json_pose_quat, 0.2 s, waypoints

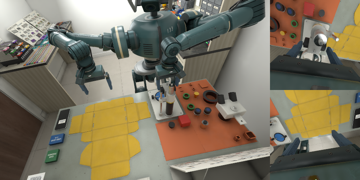R 320 -358 246, 0 0 -100, 0 -100 0, 110. L 349 -20 201, 0 0 -100, 0 -100 0, 83. Base. Camera 775 -187 667, -69 0 -73, 15 98 -14
{"right": {"position": [0.320, -0.358, 0.246], "rotation": [0.000, -1.000, 0.000, 0.000], "gripper": 0.110}, "left": {"position": [0.349, -0.020, 0.201], "rotation": [0.001, -1.000, 0.000, 0.000], "gripper": 0.083}, "base": [0.000, 0.000, 0.000]}

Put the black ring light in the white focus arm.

{"left": {"position": [0.349, -0.008, 0.230]}}
